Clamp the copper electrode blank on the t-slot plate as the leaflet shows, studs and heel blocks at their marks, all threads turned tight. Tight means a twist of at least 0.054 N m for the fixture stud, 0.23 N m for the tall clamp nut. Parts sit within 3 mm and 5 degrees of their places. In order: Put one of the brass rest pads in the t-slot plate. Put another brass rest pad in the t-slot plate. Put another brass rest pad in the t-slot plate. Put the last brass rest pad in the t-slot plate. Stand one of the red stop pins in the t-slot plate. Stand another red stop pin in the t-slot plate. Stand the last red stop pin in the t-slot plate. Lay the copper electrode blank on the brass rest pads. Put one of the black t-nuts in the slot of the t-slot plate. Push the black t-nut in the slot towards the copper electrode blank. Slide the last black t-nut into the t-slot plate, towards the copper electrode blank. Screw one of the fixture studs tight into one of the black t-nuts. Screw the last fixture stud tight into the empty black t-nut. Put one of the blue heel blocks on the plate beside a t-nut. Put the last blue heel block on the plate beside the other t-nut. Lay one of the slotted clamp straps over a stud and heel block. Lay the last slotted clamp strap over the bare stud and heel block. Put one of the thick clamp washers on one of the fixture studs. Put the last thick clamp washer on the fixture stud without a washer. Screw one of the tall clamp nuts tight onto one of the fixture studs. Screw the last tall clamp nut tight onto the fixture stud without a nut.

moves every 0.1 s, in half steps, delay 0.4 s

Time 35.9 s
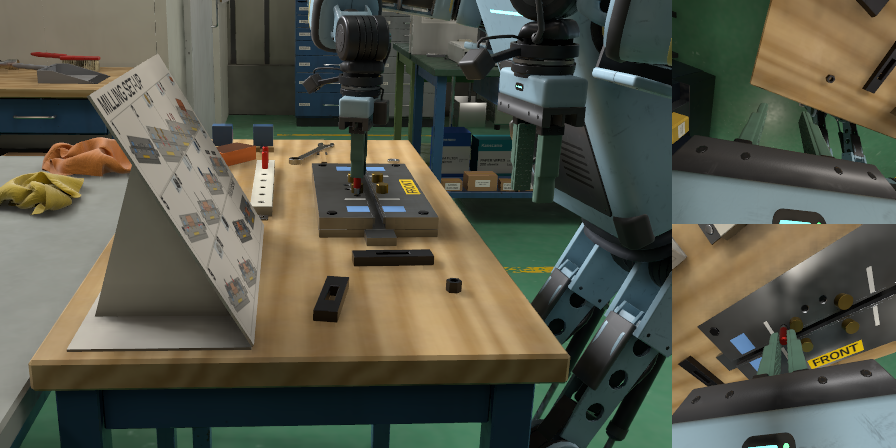C517 R514577566500600500519500598010e499500639 L556557461501600500479500598044e626513429

R500508500500498500511
R500504500
hold
hold
hold
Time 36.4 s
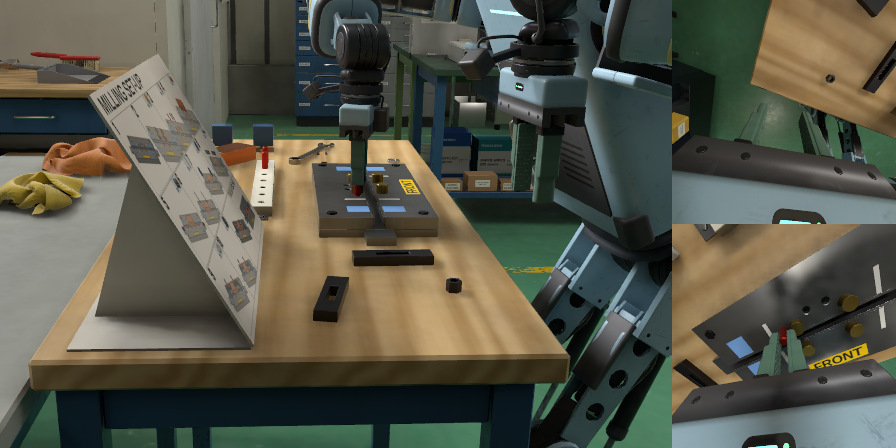C517 R514580566500600500519500598010e498502639 L556557461501600500479500598044e626513429

hold
R500490500
R500478500
R498470502500502500500
R494468508500502500503
R487474524500504500500
R475482543500506500500
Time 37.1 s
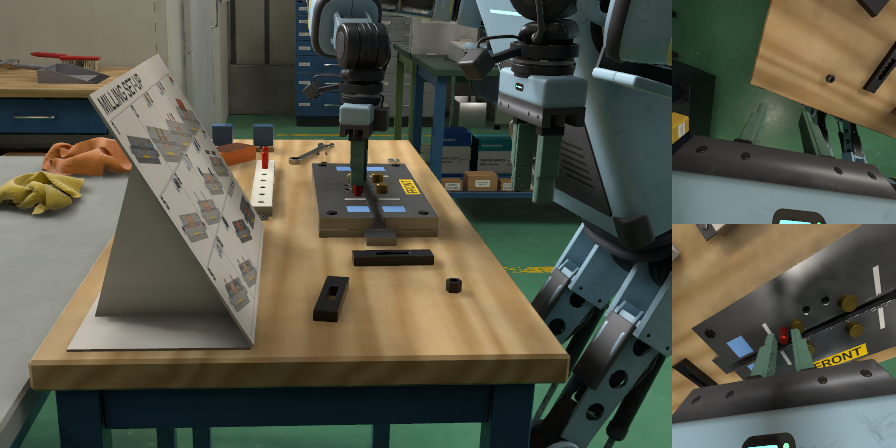C517 R514580566500600500518500598021e498502639 L556557461501600500479500598044e626513429

R460486565500506498500e514488570
R450488581500508498500
R442490593500510500500
R438494602500510500500
R438496604502510500500
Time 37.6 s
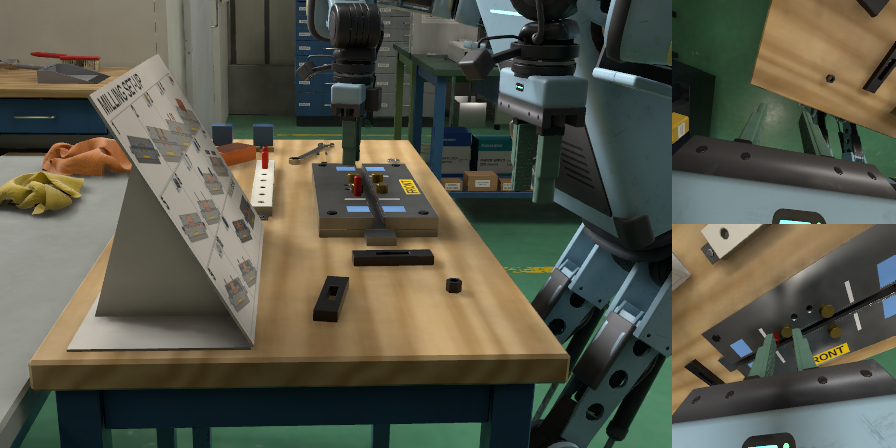C517 R509573573500600500522500598024e500498646 L556557461501600500479500598044e626513429

R438498604502510500500e540504579
R436502604500510500500
R436504604500510500500
R436506604502510502500
R438510602502510502500
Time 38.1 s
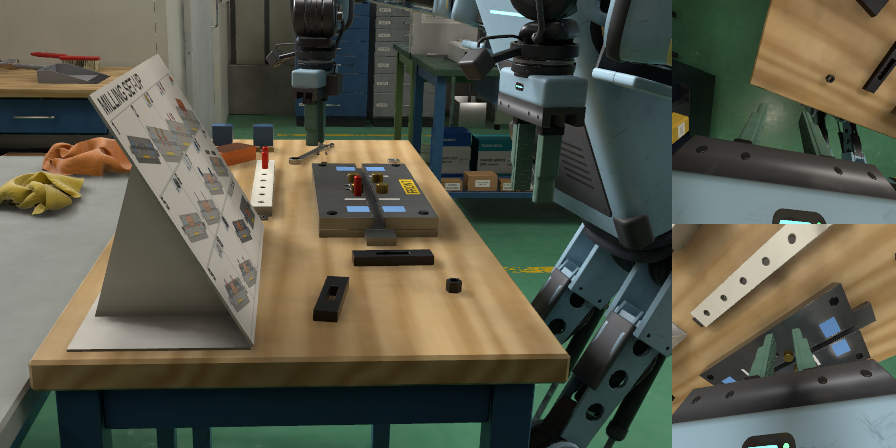C517 R493570599501600500530500595024e508499671 L556557461501600500479500598044e626513429

R446512591502508500500e529508535
R454514577500508500500e521506524
R463514557500506500500e512508514
R475518539502504500500e506510508
R486518518502504502500e500504500
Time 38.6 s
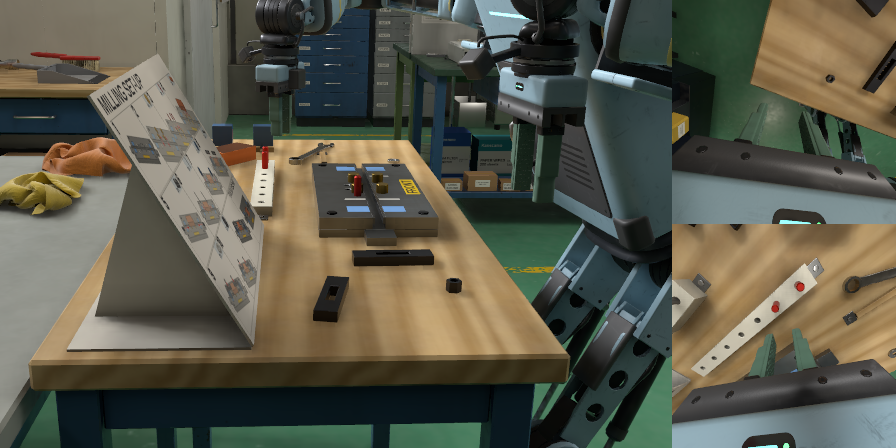C517 R476572627500600500539500592024e519503689 L556557461501600500479500598044e626513429

R498520506
R500510500
hold
hold
hold
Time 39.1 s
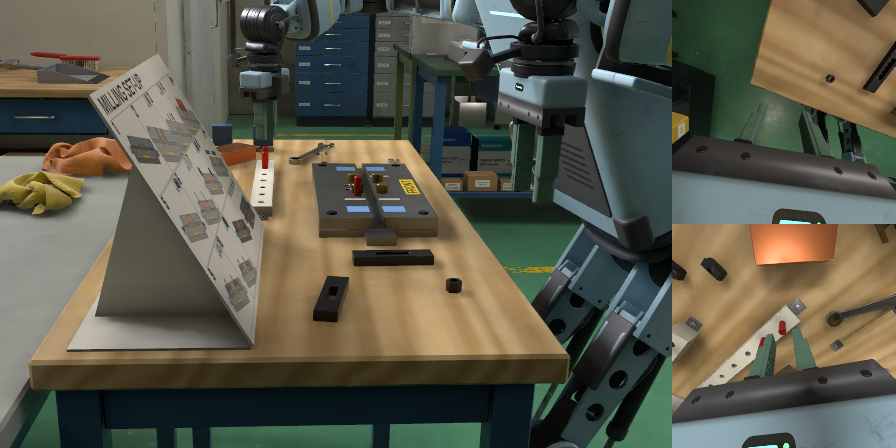C517 R468577638500600500544500590024e522505692 L556557461500600500479500598044e626513429

hold
R498504498
R498512496
R500522496
R500528498
R498524500
R498516502
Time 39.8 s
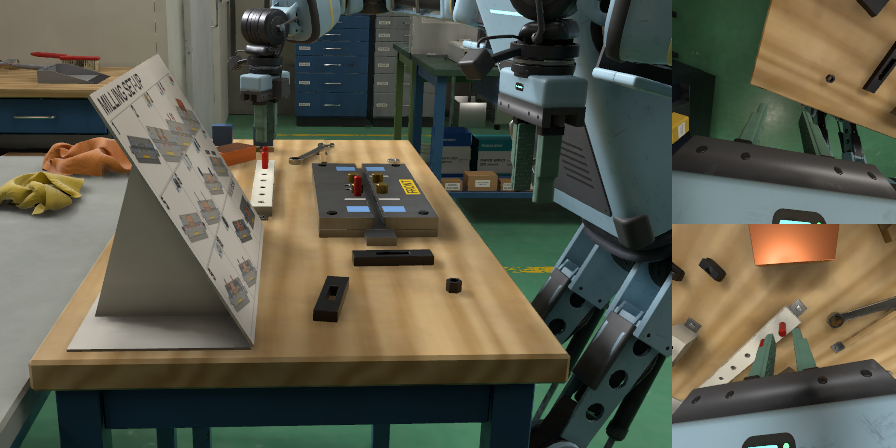C517 R469578638500600500544500590024e521505692 L556557461501600500479500598044e626513429

R500508502
R502502500500500500476
hold
hold
hold
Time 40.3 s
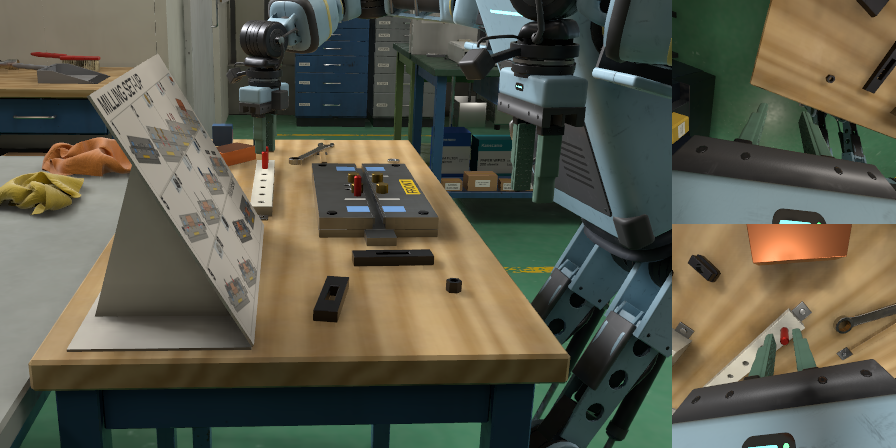C517 R468584637500600500544500590024e520507691 L556557461501600500479500598044e626513429

R500498500
R500488500
R500478500
R500470498
R504466494
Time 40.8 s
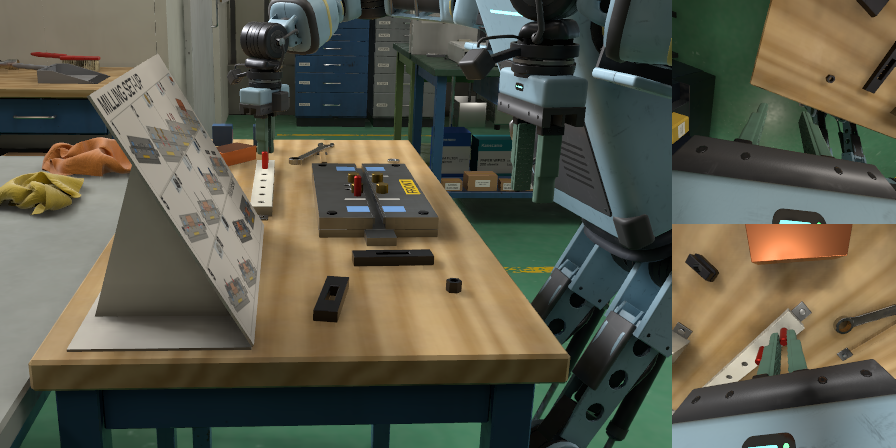C517 R468584637500600500544500590010e520507691 L556557461501600500479500598044e626513429

R512460482
R521456469
R529460459
R535470453e492480488
R545484441498500498500e488484484
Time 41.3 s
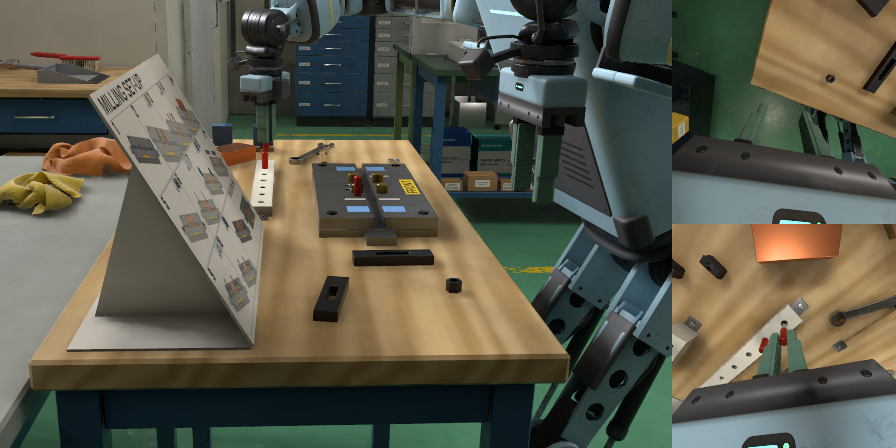C517 R469577637500600500544500590010e521506692 L556557461501600500479500598044e626513429

R554496427e479490474
R564502408e469488461
R572504398e461486445
R577508394e456490435
R578510396e454494423
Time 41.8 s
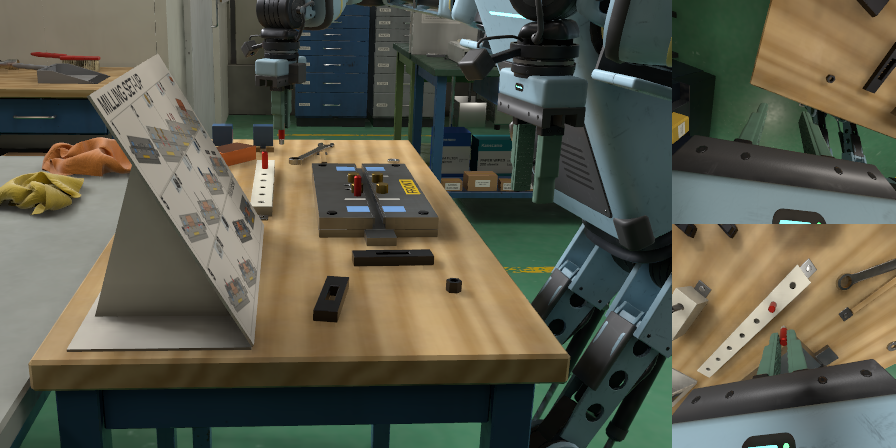C517 R477569625500600500544500590010e520501689 L556557461501600500479500598044e626513429

R572508404e458494419
R562508414e464496419
R546508433e474494435
R533516457500500500500e483502452
R515518478
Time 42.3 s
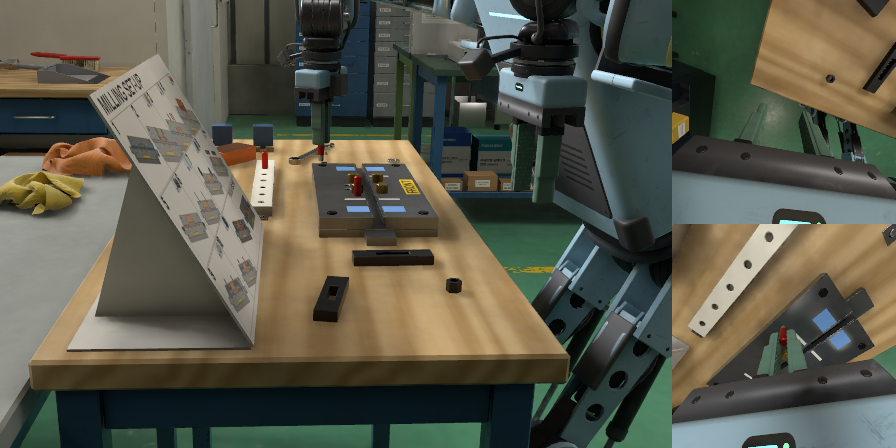C517 R499571596501600500544500590010e509498674 L556557461501600500479500598044e626513429

R506520492
R502514500
hold
hold
hold
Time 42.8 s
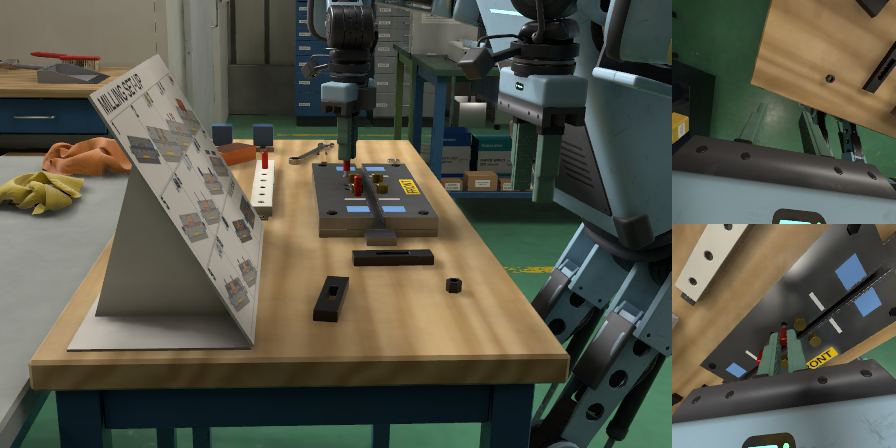C517 R509575583500600500544500590010e502498658 L556557461501600500479500598044e626513429

R498502500
R498504500
R500506500
R500508500
R500510500
R500510500
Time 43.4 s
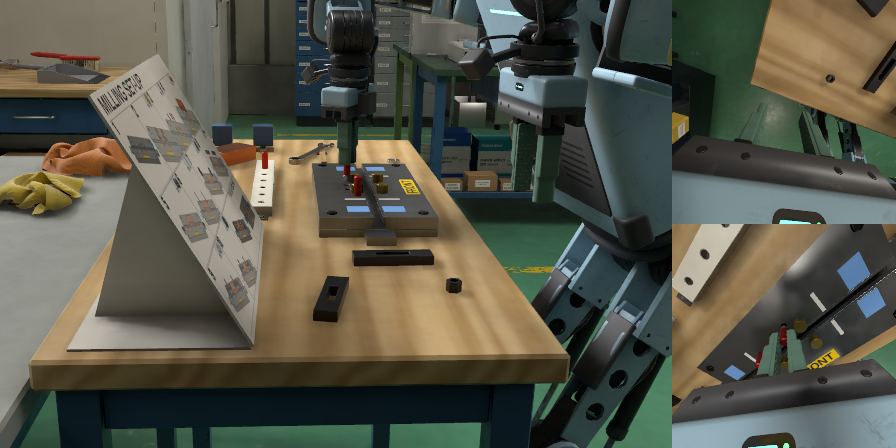C517 R509576583500600500544500590010e502499658 L556557461501600500479500598044e626513429

R500510500
R498510500
R498510500
R500508500
R500506500500500502511
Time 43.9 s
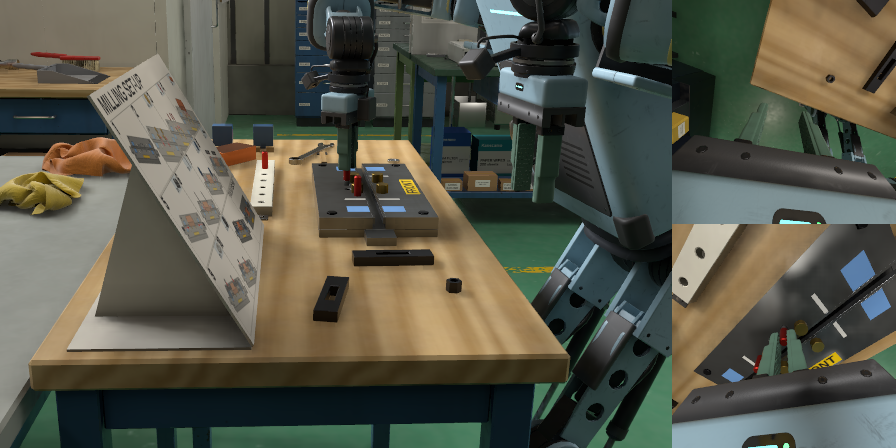C517 R509579583500600500544500590010e502500657 L556557461501600500479500598044e626513429

hold
hold
hold
hold
hold
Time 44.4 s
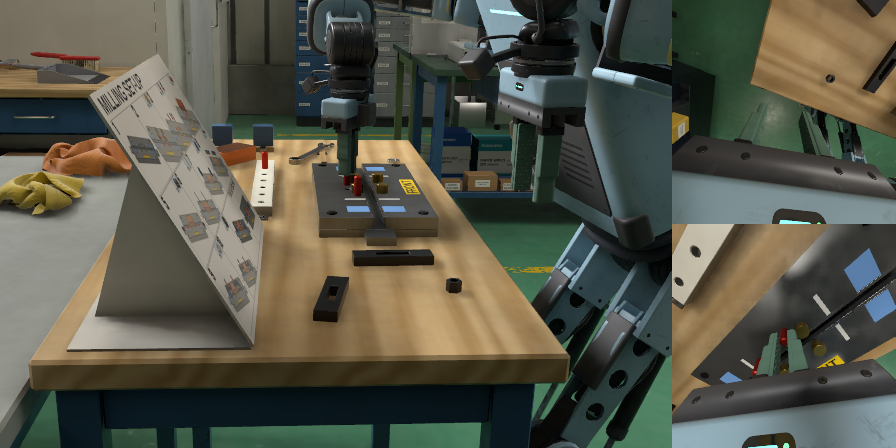C517 R509581583500600500544500590011e501502657 L556557461501600500479500598044e626513429

R500490500
R500478500
R498470502
R492470506500502500503
R480474520500504500500
R467482537500508498500
R449488555500510498500
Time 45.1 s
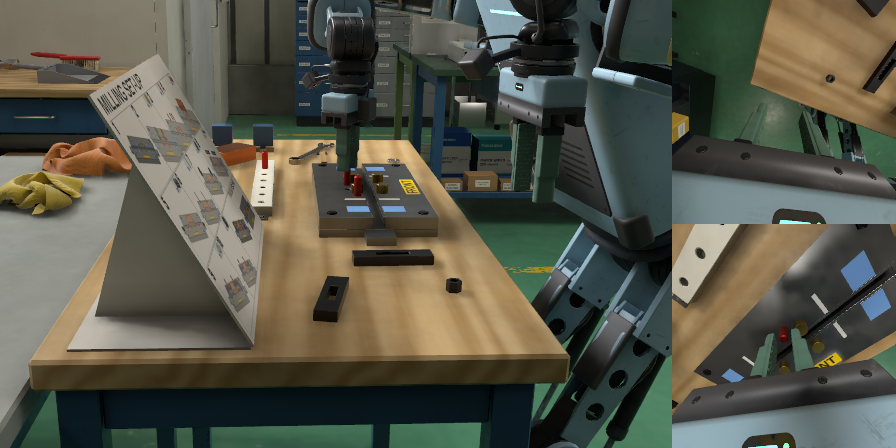C517 R509578583500600500544500590021e502501657 L556557461501600500479500598044e626513429

R436490572500512500500e527500561
R426494582500514500500e534498567
R422498588500514500500
R418500588500512502500
R422510588502512500500
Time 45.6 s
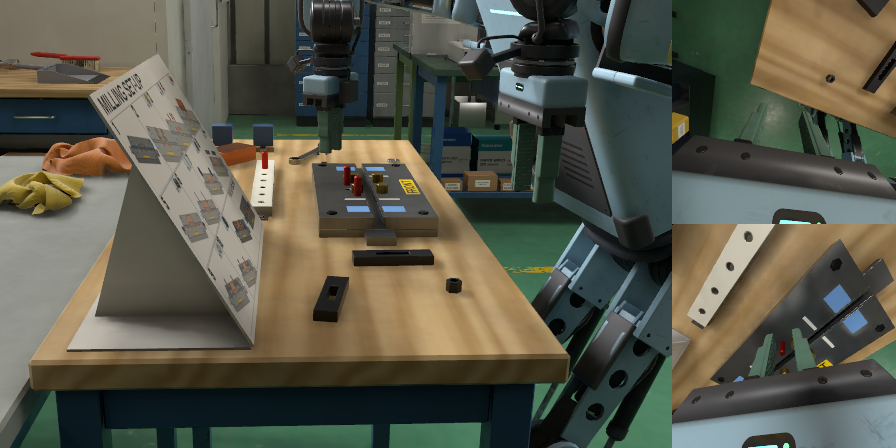C517 R502572591501600500548500588024e505499666 L556557461501600500479500598044e626513429

R428508580502512500500
R440512567502512500500
R457514549500510502500e508504512
R471516533500508502500
R484518516
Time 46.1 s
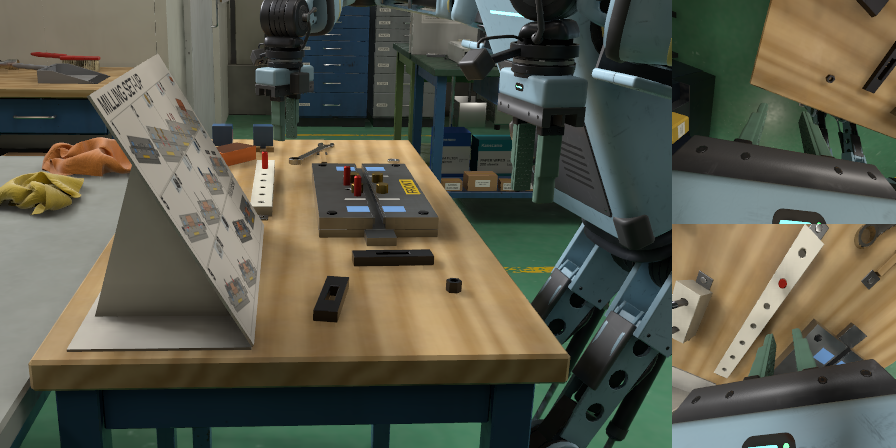C517 R478572616501600499560500580024e514501682 L556557461501600500479500598044e626513429

R494518506
R500512500
hold
hold
hold
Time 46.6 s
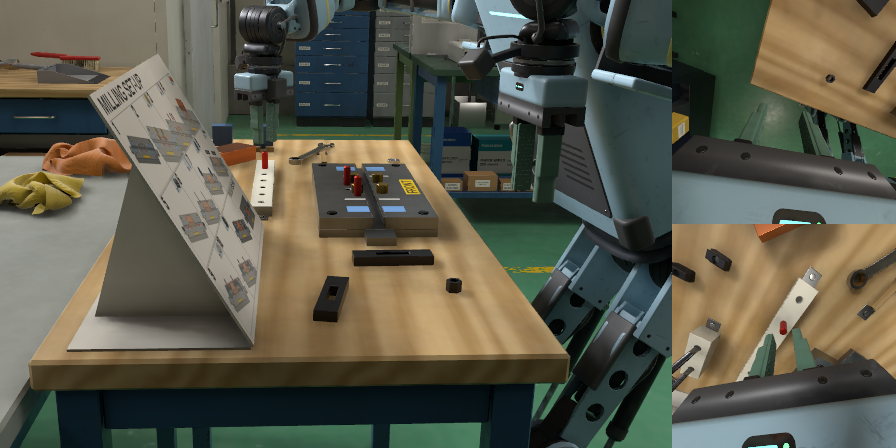C517 R469577626500600500565500576024e516503685 L556557461501600500479500598044e626513429

R500504498
R500512498
R500522498
R498528498
R500524500
R500516500
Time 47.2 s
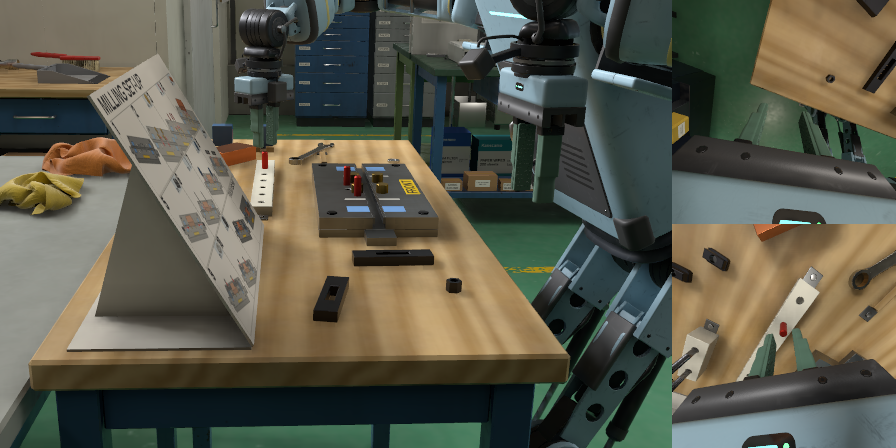C517 R469578626500600500565500576024e516504685 L556557461501600500479500598044e626513429

R500508500
R500502500500500500476
hold
hold
hold
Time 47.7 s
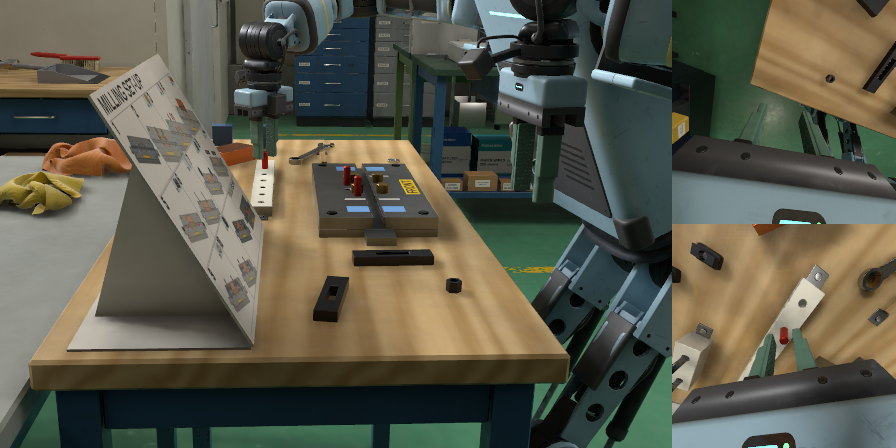C517 R469584625500600500565500576024e515506684 L556557461501600500479500598044e626513429

R500498500
R500490500
R500480498
R502470498
R504468496500502500500
R516470482500504500500
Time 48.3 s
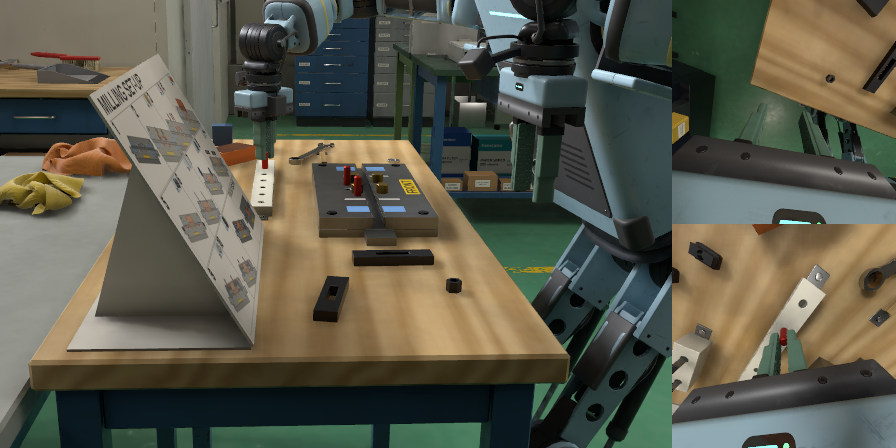C517 R469584625500600500565500576010e515507684 L556557461501600500479500598044e626513429

R529476463500506500500
R547478441500508500500e487478478
R560476423500510498500
R570474408500510498500
R576474402500510500500
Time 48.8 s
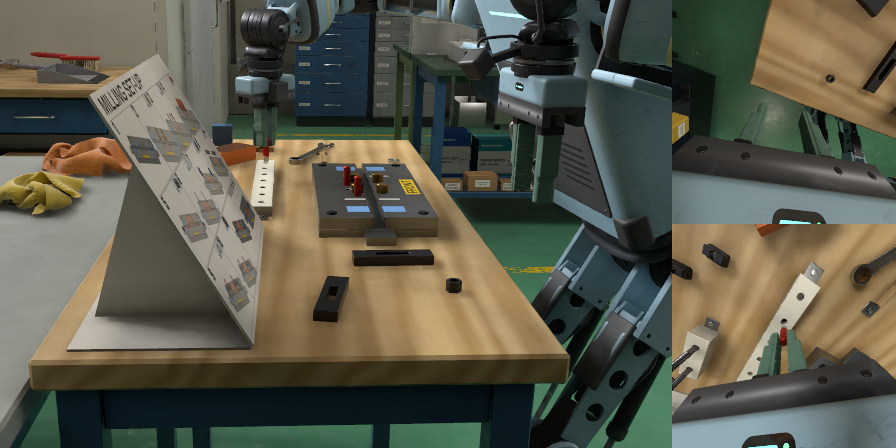C517 R470578625500600500566500575010e515504685 L556557461501600500479500598044e626513429

R578472402500512500500e468472435
R576474408500512498500e470472429
R566480418500512498500e474478435
R554488431498512500500e481484438
R545506445498510500500
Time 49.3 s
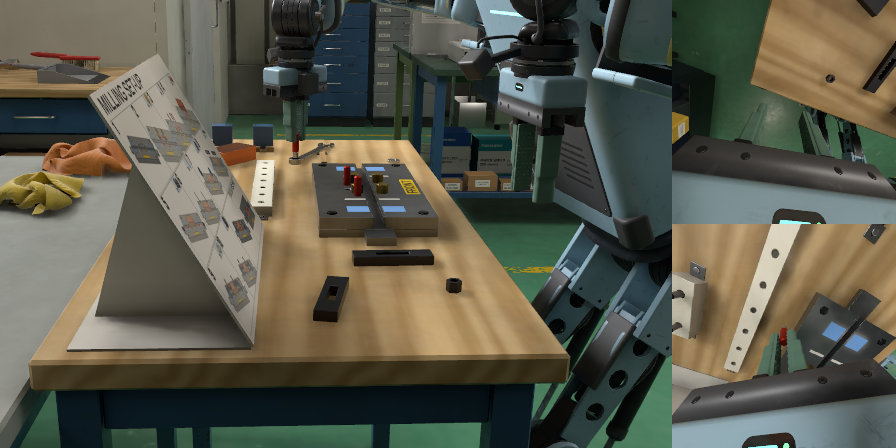C517 R488570603500600500573500569010e510499675 L556557461501600500479500598044e626513429

R537520453500510500500
R529534463500508500500
R519540474500506500500
R512538488
R504526496
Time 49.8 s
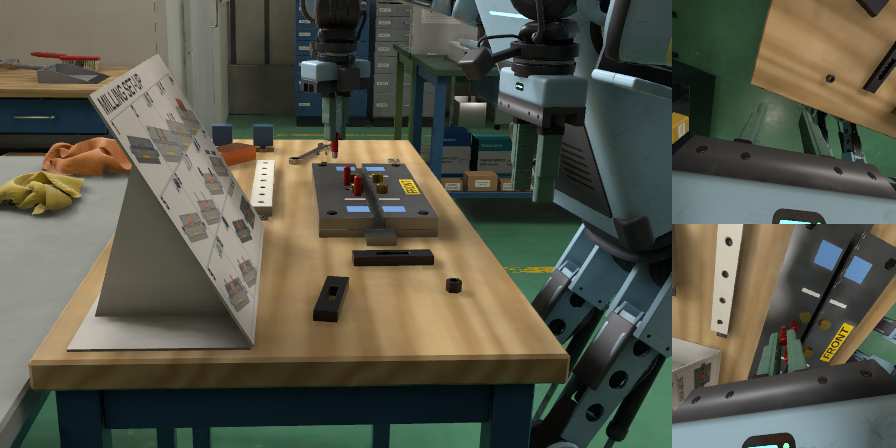C517 R505566582500600500580500560010e503493658 L556557461501600500479500598044e626513429

R500514500
hold
hold
hold
R500502500
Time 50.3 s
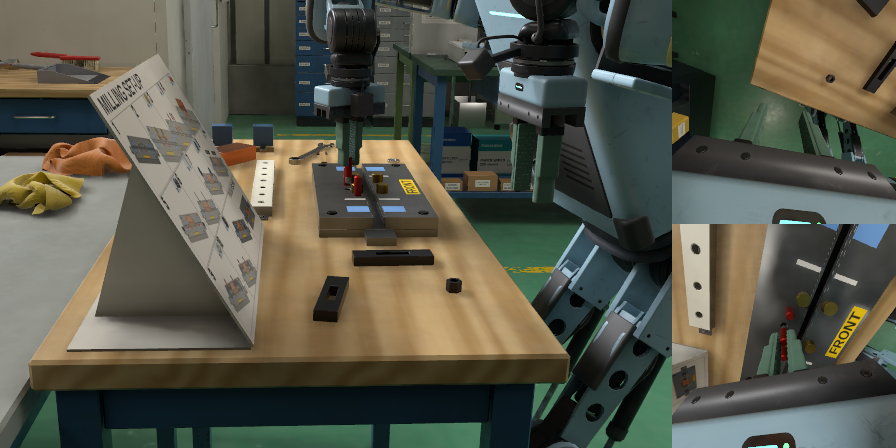C517 R510575576500600501582499557010e500498650 L556557461501600500479500598044e626513429

R498504500
R498508500498502500500
R500510500
R500512502500500500500
R500512500
R498512500
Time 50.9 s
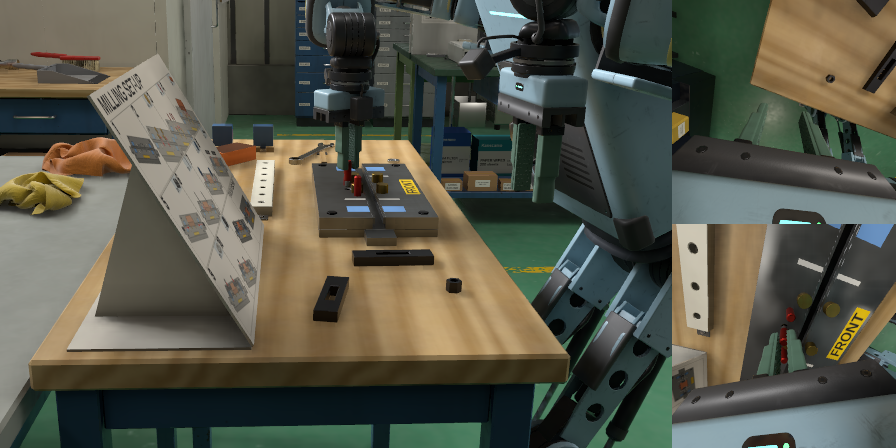C517 R509577576500600500582500557010e500498650 L556557461501600500479500598044e626513429

R498510500
R498508500500500502511
hold
R500502500500500500500
hold
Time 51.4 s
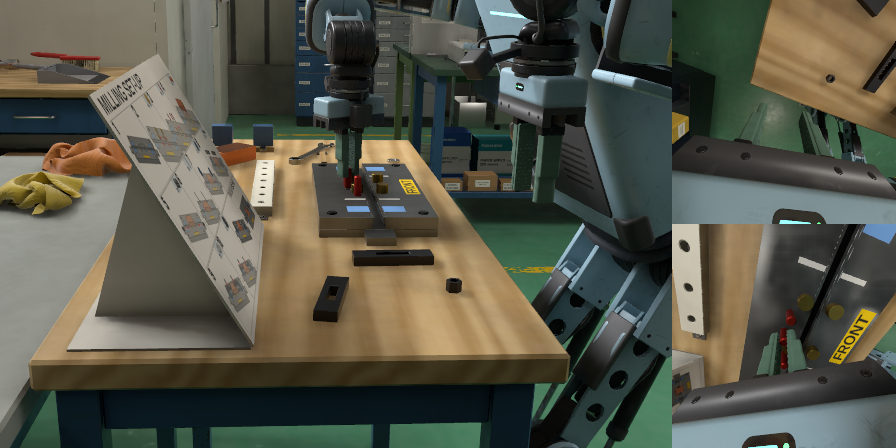C517 R510580576501600500583500556010e500501650 L556557461501600500479500598044e626513429

hold
hold
R502488500e502486500
R500476502
R498470504
R494470508500498500540
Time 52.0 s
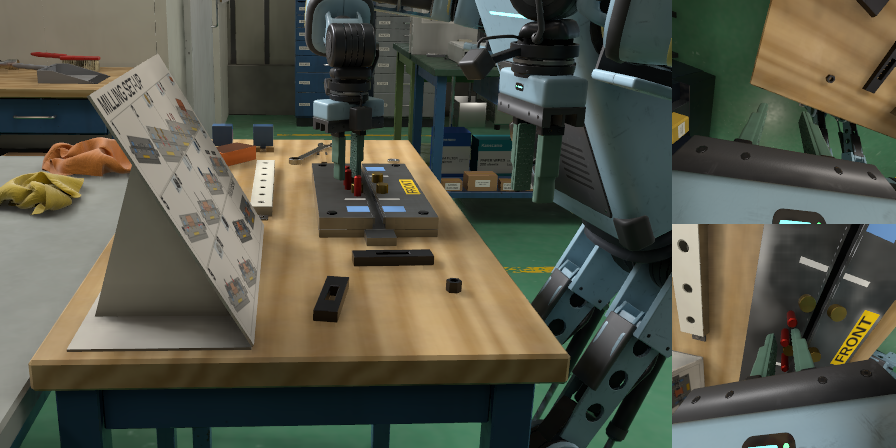C517 R509581576500600500583500556021e500501650 L556557461501600500479500598044e626513429

R481474524500496500540
R469484545500494500540
R454490567500492500540
R440492583500490500540e530498583
R430496596500490500538
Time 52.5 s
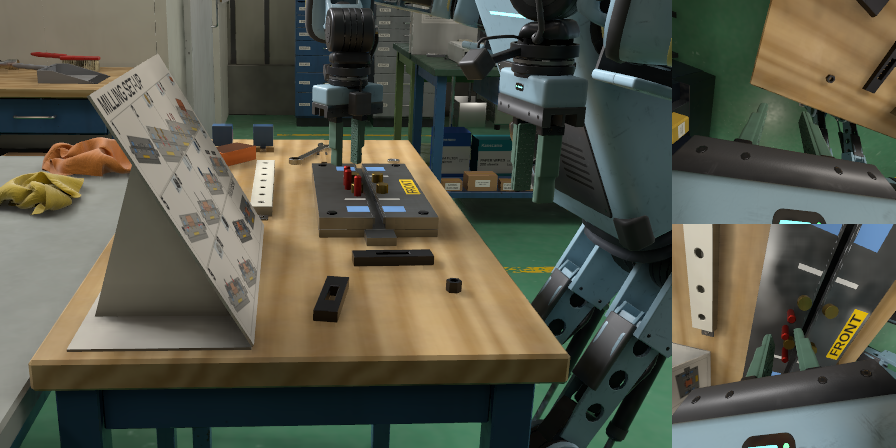C517 R508574578500600500582500557036e501497651 L556557461501600500479500598044e626513429

R428498600500488500500
R428502602502488500500
R426504602502488500500e535510557
R426506600500488500500
R428508600500488500500
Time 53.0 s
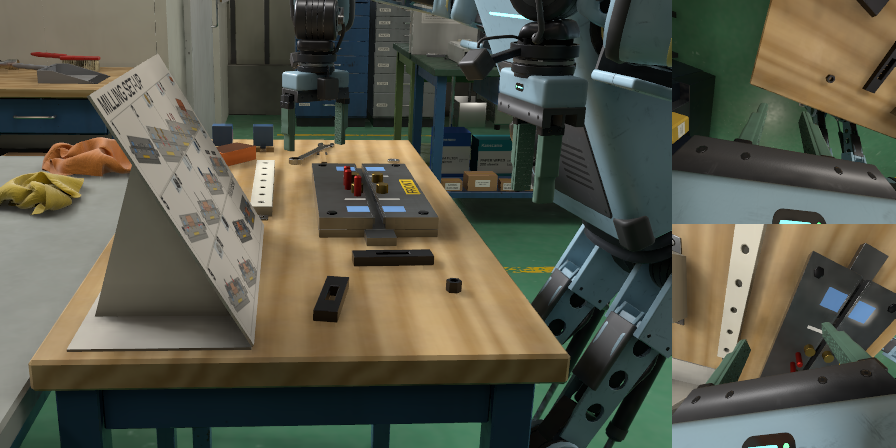C517 R495572596500600499578501563100e507497671 L556557461501600500479500598044e626513429

R430512600502486500500
R428512600502486502500
R426512602502488502500e510510514
R428516600500490500500e504510506
R434518590500490500500e498508498
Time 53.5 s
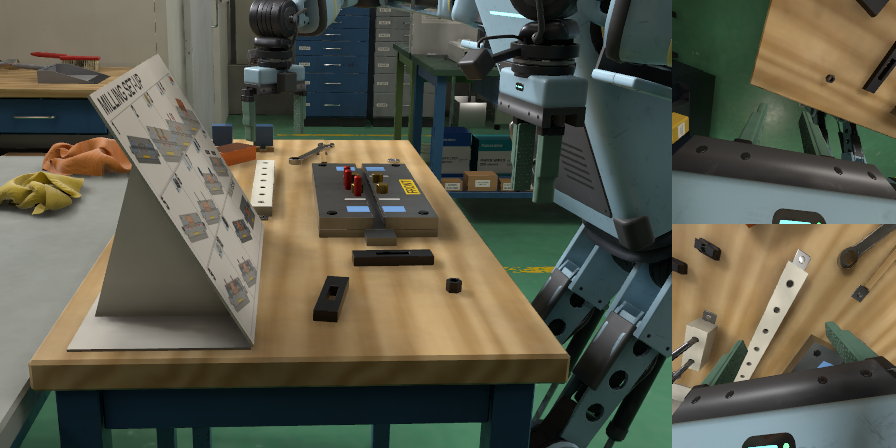C517 R473573626501600499569500572110e517502686 L556557461501600500479500598044e626513429

R444518577502490502500
R457520557502492502500
R471520539500494502500
R484520518
R494520506
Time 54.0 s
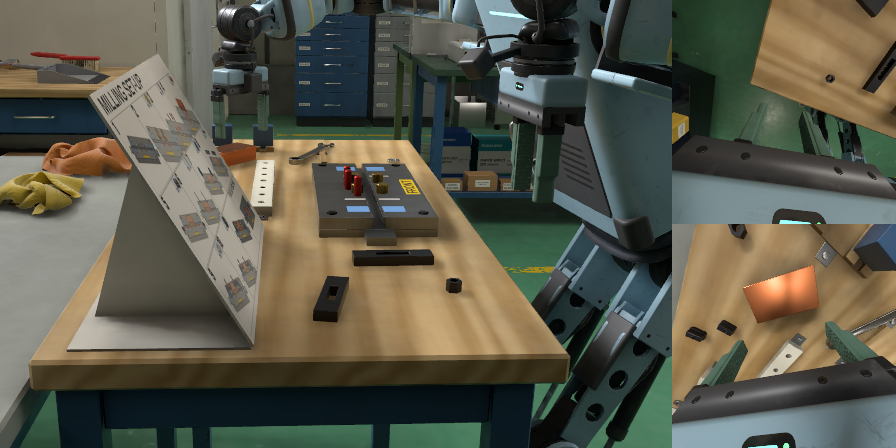C517 R454578652501600499561500579110e519505690 L556557461501600500479500598044e626513429

hold
hold
hold
hold
R498508498
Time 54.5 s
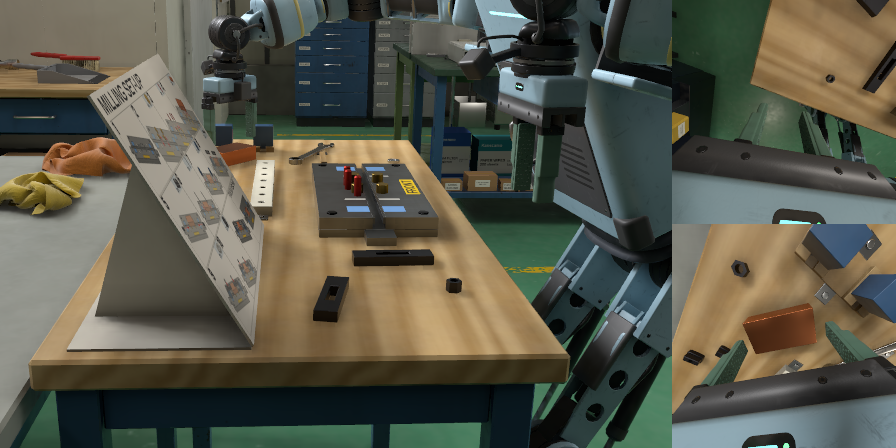C517 R448583659500600499558501581110e518508688 L556557461501600500479500598044e626513429

R496516496
R498528496502500498500
R498534496
R500532500
R500520500
R500510500
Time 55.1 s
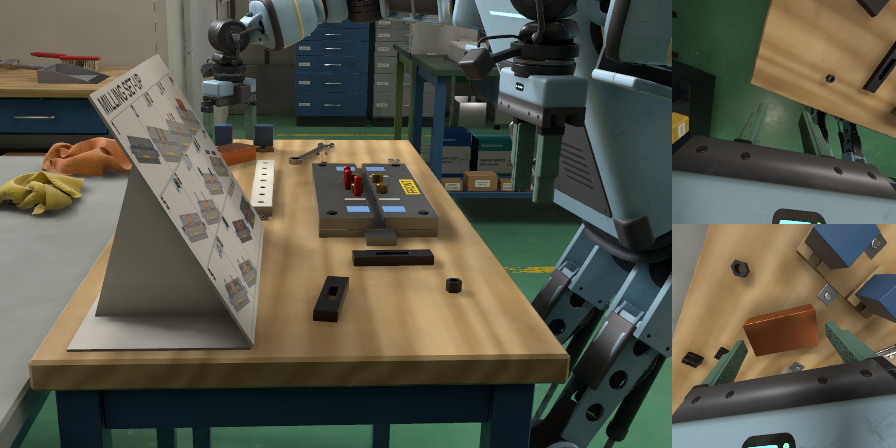C517 R448585659500600499558501581110e517509687 L556557461501600500479500598044e626513429

hold
hold
R500500500500500502460
R500500500500500502460
R500500500500500500460
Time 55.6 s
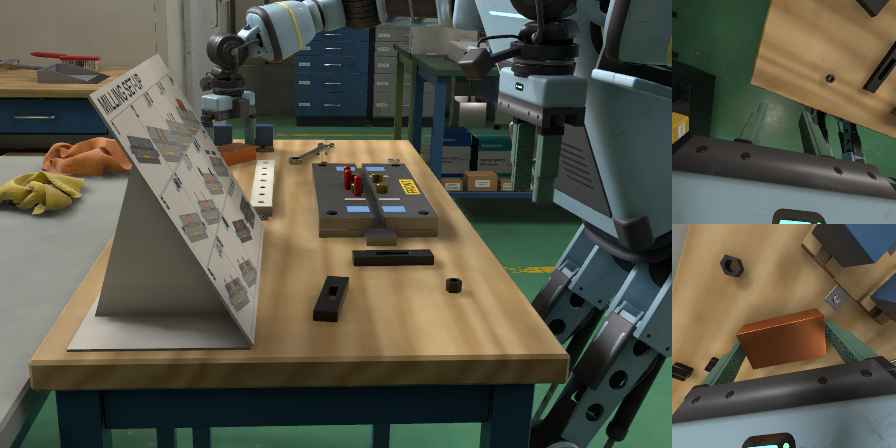C517 R448591658501600500558499581110e515512686 L556557461501600500479500598044e626513429

R500500500500500500490
R500498500500500500490
R500488500500500500490
R502478498
R512468486500496500500
R521458469498492500500
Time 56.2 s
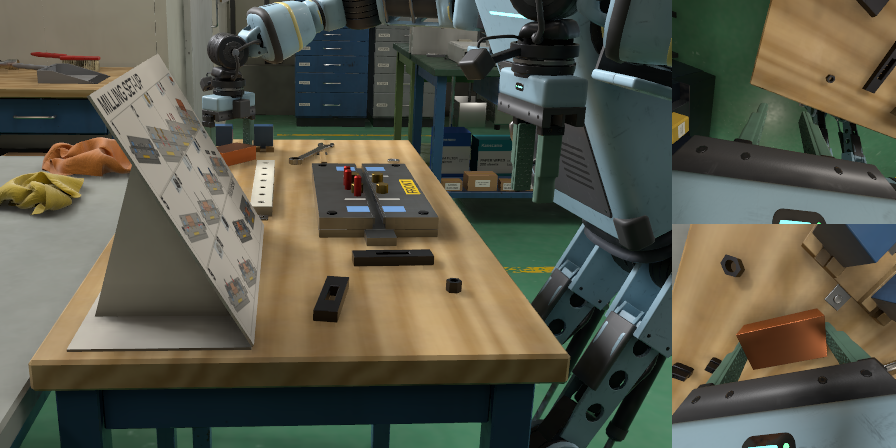C517 R448591658500600500558500581100e516512686 L556557461501600500479500598044e626513429

R539446453498490500500
R553446439500488500500
R562458428500484500500e512476512
R566468426500482500500e506482506
R566468426500482500500e504482502
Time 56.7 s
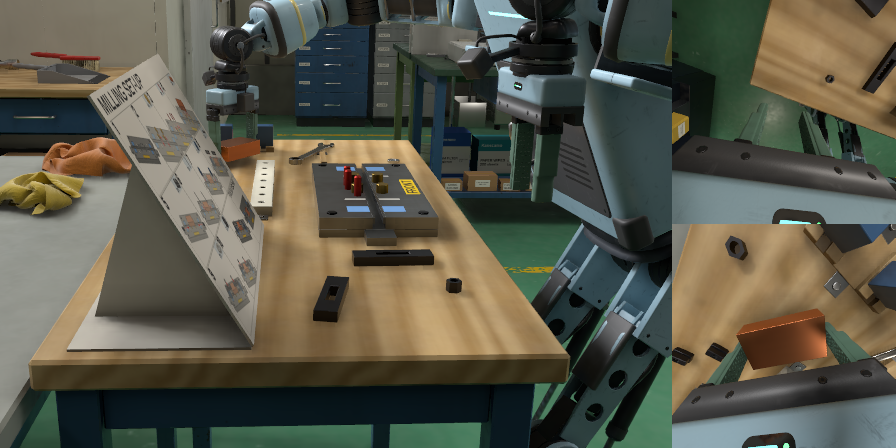C517 R450588656501600500556500583100e517510688 L556557461501600500479500598044e626513429

R566470426500482500500e500486498
R566470424498480500500e494484490
R568474424498480498500e490488486
R566470422498480500500e486484480
R566472422500478500500e479480470
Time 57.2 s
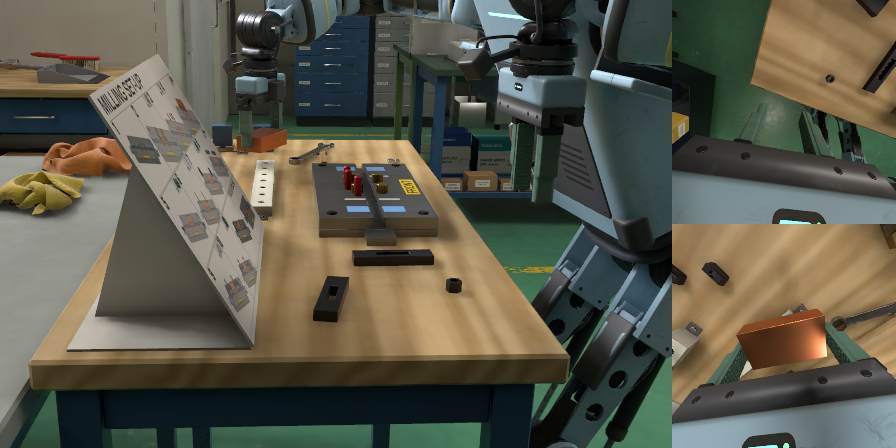C517 R468578636500600501542499591100e520505691 L556556461501600500479500598044e626513429

R568474424500478500500e477480467
R566474424500480500500e475484465
R568480426500480498500e471486455
R568478424498480500500e471478447
R568478424500482500500e469480439
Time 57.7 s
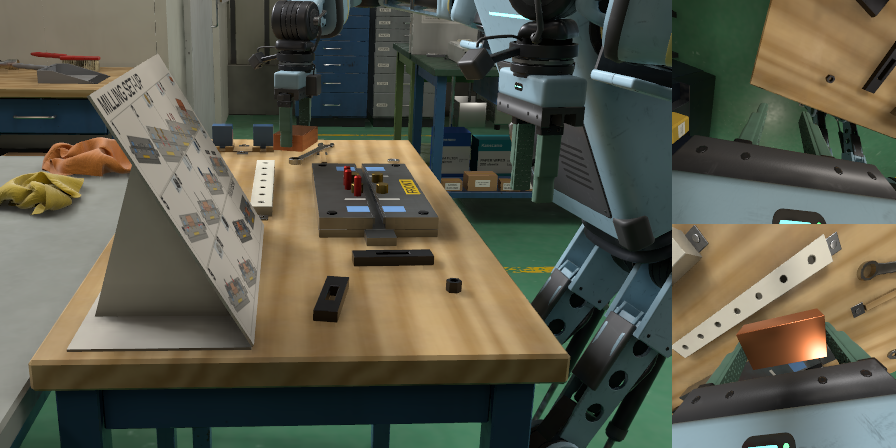C517 R486573616500600500523500597100e517502686 L556556461501600500479500598044e626513429

R566480424500482500500e468480431
R564486426498484500500e470486427
R562490432498486500500e474490427
R551496447500488500500e480488436
R533498461500490500500
